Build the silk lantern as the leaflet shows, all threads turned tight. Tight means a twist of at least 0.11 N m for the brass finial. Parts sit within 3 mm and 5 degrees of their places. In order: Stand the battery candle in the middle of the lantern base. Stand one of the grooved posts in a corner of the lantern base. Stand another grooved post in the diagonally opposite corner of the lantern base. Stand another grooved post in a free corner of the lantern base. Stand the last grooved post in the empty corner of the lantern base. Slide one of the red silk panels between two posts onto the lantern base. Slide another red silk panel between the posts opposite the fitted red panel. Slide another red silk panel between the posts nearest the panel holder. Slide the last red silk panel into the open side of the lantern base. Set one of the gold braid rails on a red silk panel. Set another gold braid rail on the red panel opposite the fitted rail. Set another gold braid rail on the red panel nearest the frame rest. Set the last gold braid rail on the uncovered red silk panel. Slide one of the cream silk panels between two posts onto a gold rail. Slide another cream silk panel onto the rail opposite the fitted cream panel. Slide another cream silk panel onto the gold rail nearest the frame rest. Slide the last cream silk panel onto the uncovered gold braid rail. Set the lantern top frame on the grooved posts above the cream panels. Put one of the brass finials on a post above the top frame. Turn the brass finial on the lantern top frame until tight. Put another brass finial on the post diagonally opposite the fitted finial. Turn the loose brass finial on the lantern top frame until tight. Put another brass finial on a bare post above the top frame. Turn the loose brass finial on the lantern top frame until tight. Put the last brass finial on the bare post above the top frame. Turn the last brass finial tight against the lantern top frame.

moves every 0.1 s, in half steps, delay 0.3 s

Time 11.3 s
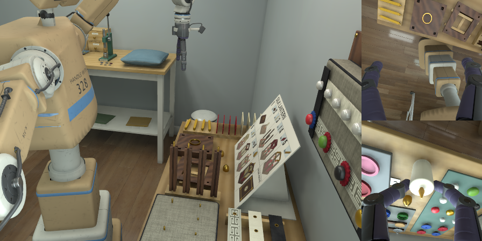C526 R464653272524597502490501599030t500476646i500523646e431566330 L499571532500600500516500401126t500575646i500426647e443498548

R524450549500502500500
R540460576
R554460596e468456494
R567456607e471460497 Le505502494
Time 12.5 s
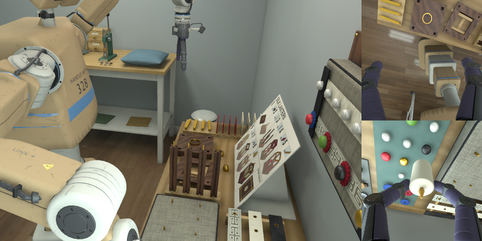C526 R497629320524597502490501600030t500476646i500523646e428549328 L500571532500600500516500401126t500575646i500426647e443498548

R560466593e577506527 Le502502494
R558464592e578486532 Le501502496
R556462582e572470535 Le501502496
R545468570e561472534
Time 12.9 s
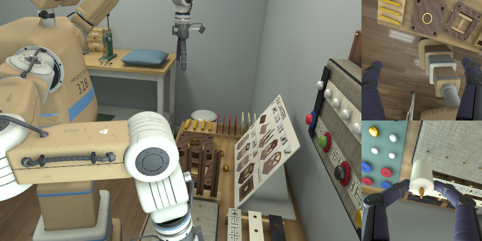C526 R511622341524597502490500600030t500476646i500523646e443553332 L500571532500600500516500401126t500575646i500426647e443498548

R534474553e546478529
R517486530
hold
hold
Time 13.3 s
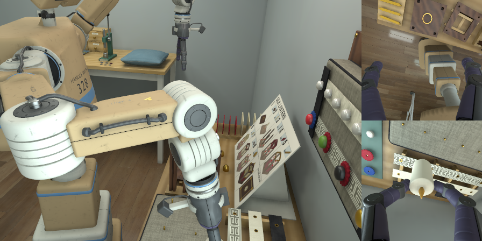C526 R521616355524597502490500600030t500476646i500523646e455547339 L500571532500600500516500401126t500575646i500426647e443498548

hold
B501501500
B503506500
B509515500
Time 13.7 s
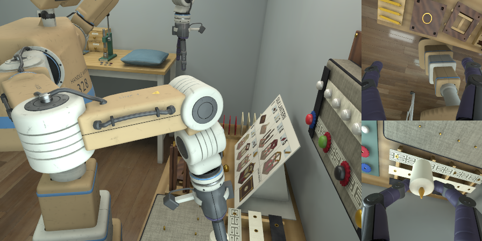C526 R522616357524597502490500600030t500476646i500523646e456547339 L499571531500600500516500401126t500575646i500426647e443498548

R498494506 B515527500
B521538500
B526547500
B530553501
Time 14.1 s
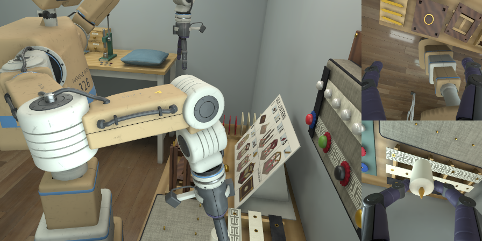C526 R524616362524597503490500600030t500476646i500523646e459547346 L502571537500600500516500401126t500575646i500426647e445498554

B532557501
B533558500
B532557500
B530554501
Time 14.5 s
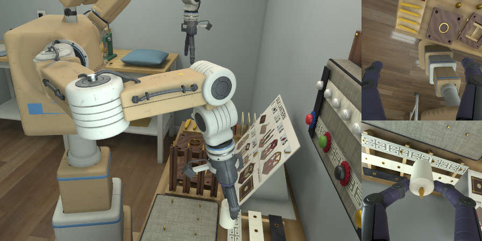C526 R533615386524597502490500599030t500476646i500523646e467547369 L510571561500600500516500401126t500575646i500426647e454498577

B525545501
B521537500
B516527500
B509516500
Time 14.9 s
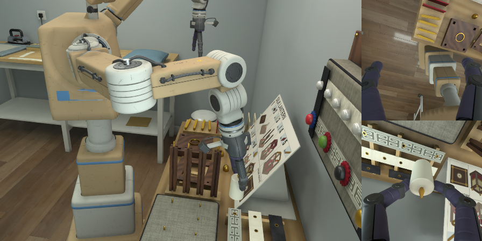C526 R542615410524597502490500599030t500476646i500523646e475547392 L519572585500600500516500401126t500575646i500426647e462498601

hold
hold
hold
hold
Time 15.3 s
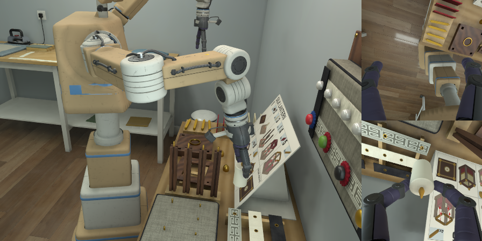C526 R545615419524597502490500599030t500476646i500523646e478547400 L522571594500600500516500401126t500575646i500426647e465498609

hold
hold
hold
hold
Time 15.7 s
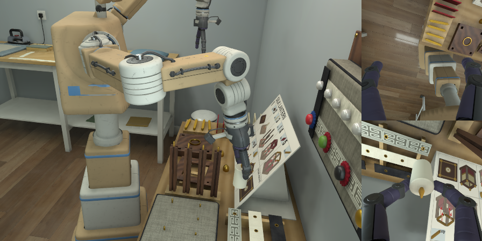C526 R545616418524597502490500599030t500476646i500523646e479547400 L522571593500600500516500401126t500575646i500426647e465498609

R501502535
R506508576e533486526
R507514611e547474537
R506514629e555470550
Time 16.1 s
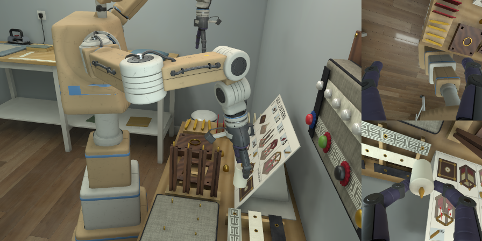C526 R545616420524597503490500599030t500476646i500523646e480547401 L522571592500600500516500401126t500575646i500426647e465498609

R498518641500498500500e561478560
R493520641e565482574
R485518637e561482579
R478518636e559490588
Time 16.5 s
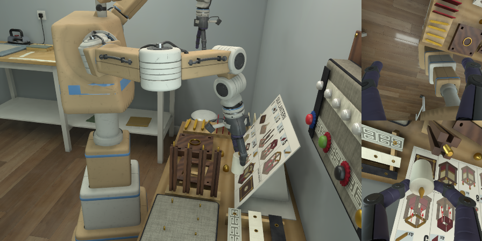C526 R547620445524597502490501599030t500476646i500523646e490542411 L522571593500600500516500401126t500575646i500426647e465498609

R470520640
R464520635
R455520633503498500500e541498606
R448518629e533496612
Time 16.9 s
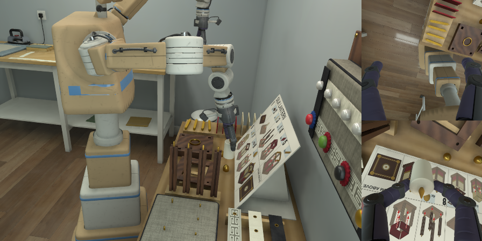C526 R543625474524597502489501599030t500476646i500523646e503540428 L522571593500600500516500401126t500575646i500426647e465498609

R440518628e525502619
R435520626e515508624
R432518616500498500500e503500626
R430518609e495506617
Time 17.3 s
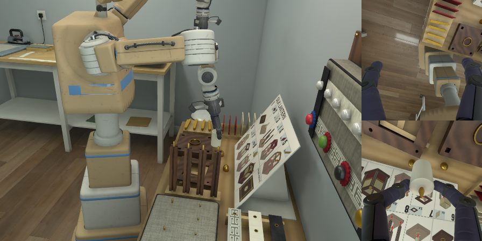C526 R533629501524597503488500599030t500476646i500523646e510540451 L522571593500600500516500401126t500575646i500426647e465498609

R440524586e490516594
R452532562
R474540533
R489542509
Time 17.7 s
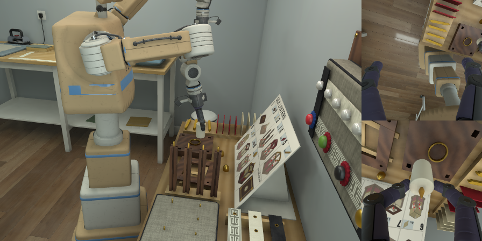C526 R520634523524597502488501599030t500476646i500523646e509541475 L522571593500600500516500401126t500575646i500426647e465498609

R498528499
hold
R497498497
hold
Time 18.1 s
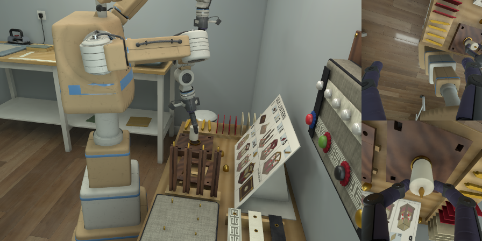C526 R517642527524597502488501599030t500476646i500523646e509547481 L522571593500600500516500401126t500575646i500426647e465498609

hold
R501498498
R504500498
R504500498
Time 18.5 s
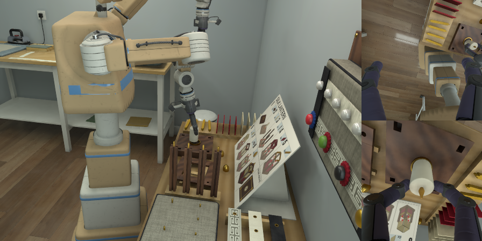C526 R517642527524597503487500599030t500476646i500523646e509547481 L522571593500600500516500401126t500575646i500426647e465498609

R504500498
R501502498
R500506500
R498508499
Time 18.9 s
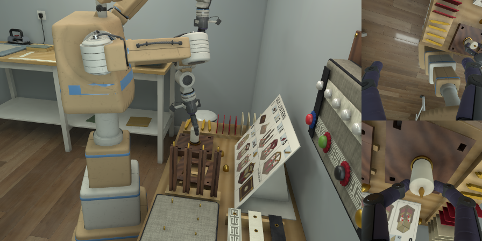C526 R518643527524597503487500599030t500476646i500523646e509548481 L522571593500600500516500401126t500575646i500426647e465498609

R498508499
R497508497
R496506499
hold
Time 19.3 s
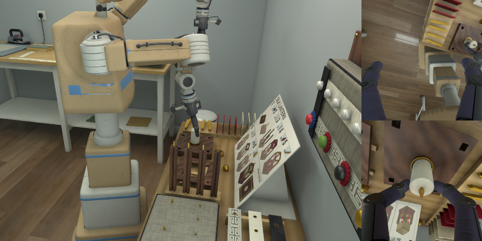C526 R519645527524597503488500599030t500476646i500523646e509549481 L522571593500600500516500401126t500575646i500426647e465498609

R498500499
R498498499
hold
hold
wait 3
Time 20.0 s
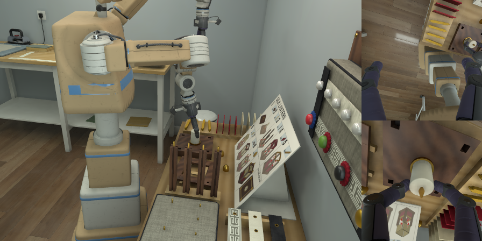C526 R519646527524597503487500599031t500476646i500524646e509550481 L522571593500600500516500401126t500575646i500426647e465498609

Rt500511497i500485496
Rt500503499i500496499
Rt500498500i500501500
Rt500496500i500503500
Rt500494500i500506500
Rt500491500i500510500
Rt500493500i500508500
R497496500t500496500
Rt500499500i500501500
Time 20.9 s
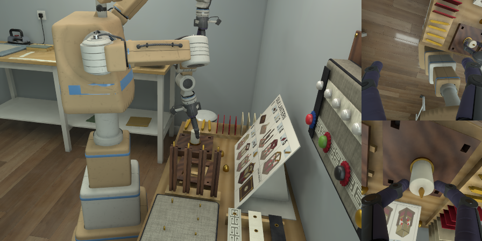C526 R519646527524597503488500599044t500469646i500529646e509550481 L522571593500600500516500401126t500575646i500426647e465498609

hold
R498488499
R497460497
R497430497
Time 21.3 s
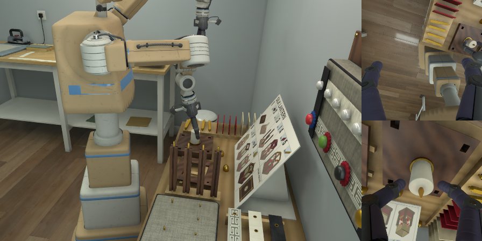C526 R519646527524597503488500599052t500465646i500534646e509550481 L522571593500600500516500401126t500575646i500426647e465498609

R498406496500504503500e495426488
R497396485499508507500t500505500i500495500e487404484
R494398458498512511500e484400463
R489416430500514513500e489424430
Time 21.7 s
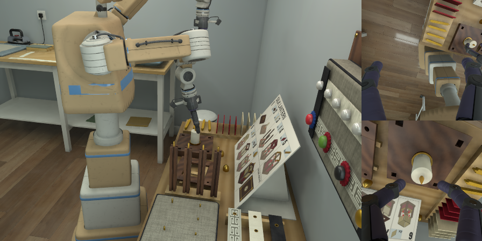C526 R519634527524597503488500599052t500465646i500534646e509541479 L522571593500600500516500401126t500575646i500426647e465498609

R487432402498516514500t500505500i500496500e494448400
R484444381500516516500t500502500i500496500e485452385
R484456371500518516500i500499500e476458377
R481466371500518516500t500504499i500494499e470476375
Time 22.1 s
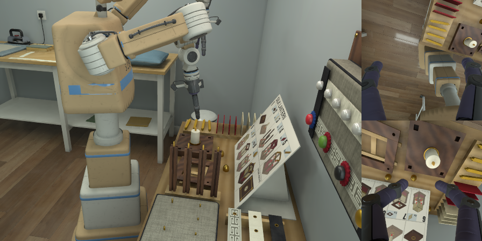C526 R517616514516599501498500600042t500471646i500529646e506524466 L522571593500600500516500401126t500575646i500426647e465498609

R480472370500518516500t500501500i500499500e463494374
R480476370500516516500t500504499i500494499e455504377
R480480367500512513500t500499501i500501501e445510379
R481480368498508509500e436512390
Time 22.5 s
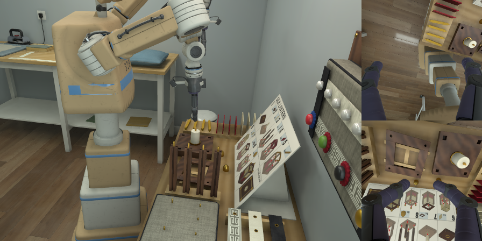C526 R514609488506600500510499600034t500474645i500525646e500518439 L522571593500600500516500401126t500575646i500426647e465498609

R480482372e427506404
R481484387499502502500e429512420
R484488408
R488496431
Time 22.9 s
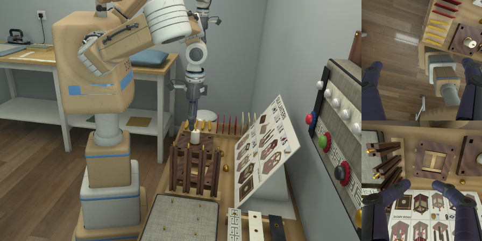C526 R510605461500600501516499599035t500473646i500525647e486520415 L522571593500600500516500401126t500575646i500426647e465498609

R491508458
R493516481
R495510496
R497502500
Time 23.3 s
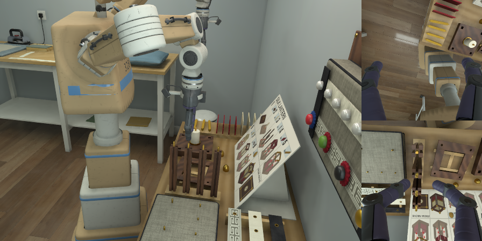C526 R508605446500600501517499599035t500473646i500525647e476525404 L522571593500600500516500401126t500575646i500426647e465498609

hold
hold
R497514503499500502500t500502500i500498500
R497532503t500506499i500492498
R497546503t500503500i500497500
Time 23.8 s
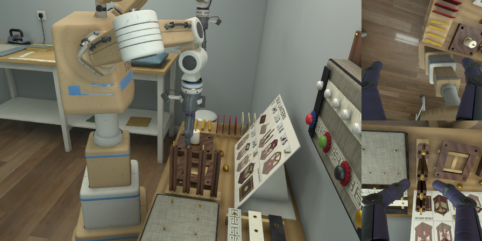C526 R508606445500600500517500599035t500473646i500525647e476526404 L522571593500600500516500401126t500575646i500426647e465498609

R496552502t500505499i500492498
R496546502t500504500i500497501
R496530502t500505500i500496500
R496512502i500497501
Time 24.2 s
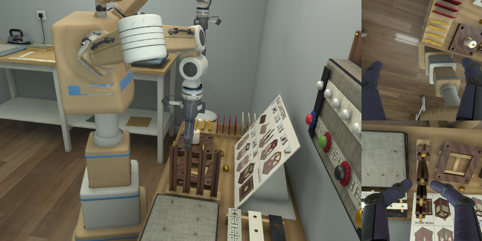C526 R508614445499600500516500599027t500477646i500521646e479529404 L522571593500600500516500401126t500575646i500426647e465498609

R497502503t500504500i500496500
Rt500503499i500494498
Rt500509496i500486494
R497492500t500515493i500477489
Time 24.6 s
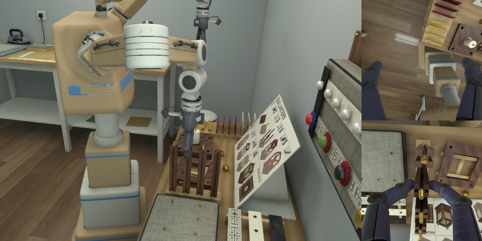C526 R508620445499600500517500599019t500482646i500518647e480532404 L522571593500600500516500401126t500575646i500426647e465498609

R497468500e493480502
R497442503t500515494i500477490
R494430513i500478490
R492434528
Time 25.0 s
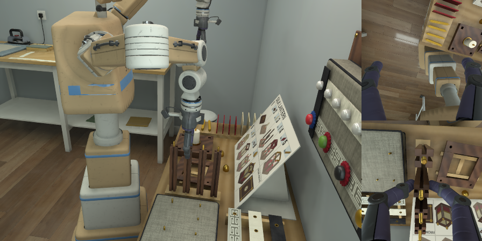C526 R508619445499600500517500599016t500483645i500516646e479530404 L522571593500600500516500401126t500575646i500426647e465498609

R486450559
R477472591
R474486617500498500500e556452582
R473494627e560456599
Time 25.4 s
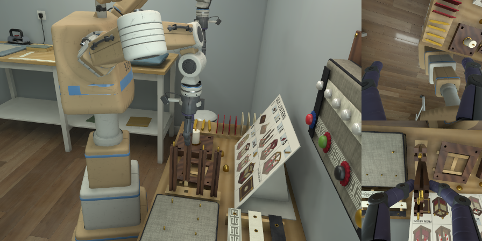C526 R507606449500600500517500599015t500483645i500515646e479523408 L522571593500600500516500401126t500575646i500426647e465498609

R475498631e560464612
R479500632e555476618
R486500633e547484624
R491500634e537492626
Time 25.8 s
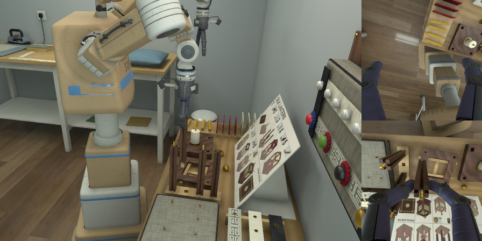C526 R503604472500600499516501599015t500483645i500515646e491513428 L522571593500600500516500401126t500575646i500426647e465498609

R495498638503498500500e527500628
R499498633e514506622
R505498636503498500500e505510623
R512500631e495514620
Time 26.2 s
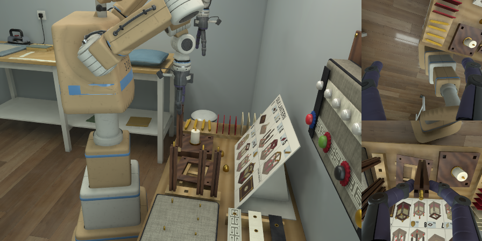C526 R500604499500600499516501599015t500483645i500515646e499510454 L522571593500600500516500401126t500575646i500426647e465498609

R516502626e488518616
R515504615e480522607
R513512593
R510524562
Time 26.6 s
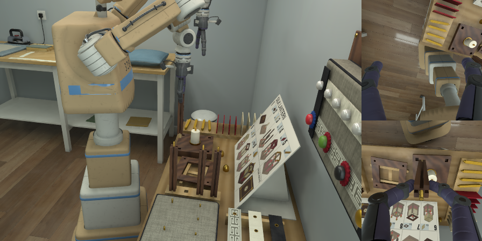C526 R502605526499600499514501599015t500483645i500515646e498512479 L522571593500600500516500401126t500575646i500426647e465498609

R507532532
R503534508503498500500
R501524498
hold
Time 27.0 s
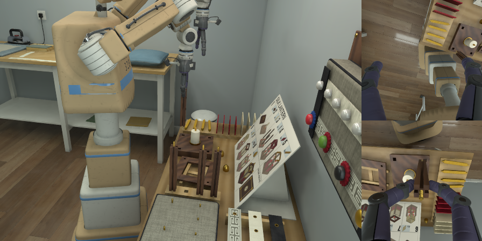C526 R505608544499600499514501599015t500483645i500515646e495518494 L522571593500600500516500401126t500575646i500426647e465498609

hold
hold
hold
hold
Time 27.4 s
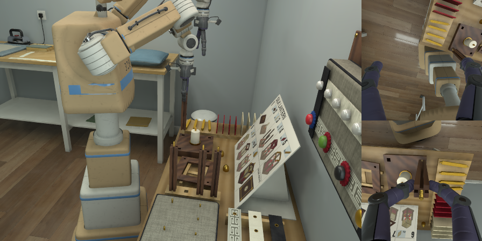C526 R505613544499600500513500599015t500483645i500515646e496520494 L522571593500600500516500401126t500575646i500426647e465498609

R500498494
hold
hold
hold
R497498497
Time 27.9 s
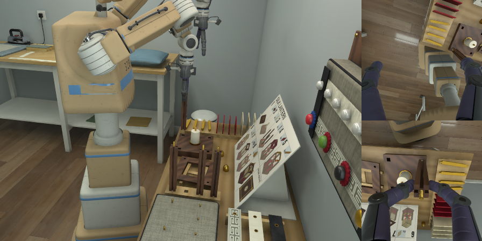C526 R505613544499600500514500599015t500483645i500515646e496520494 L522571593500600500516500401126t500575646i500426647e465498609

R497500497498496499500
R496504499
R496506499
R497508497
R498508496
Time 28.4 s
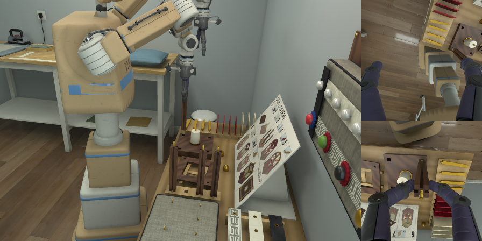C526 R505613544500600499512501599015t500483645i500515646e496521494 L522571593500600500516500401126t500575646i500426647e465498609

R498508496
R497508497
R497508497
R498508499
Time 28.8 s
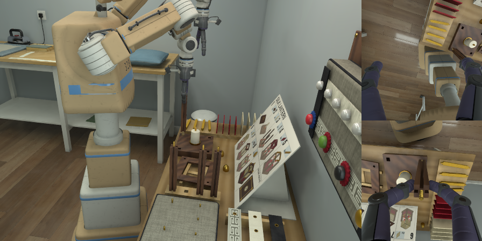C526 R505615544500600499512501599015t500483645i500515646e497522495 L522571593500600500516500401126t500575646i500426647e465498609

R498508499
R497508497
R497508497
R497508497
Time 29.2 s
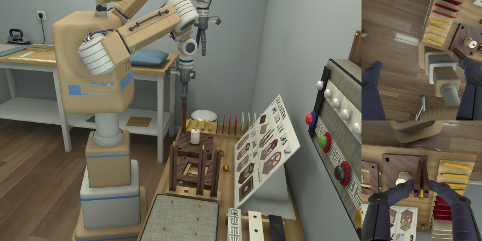C526 R505618544500600499512501599015t500483645i500515646e497524495 L522571593500600500516500401126t500575646i500426647e465498609

R498506499
hold
R497498497
hold
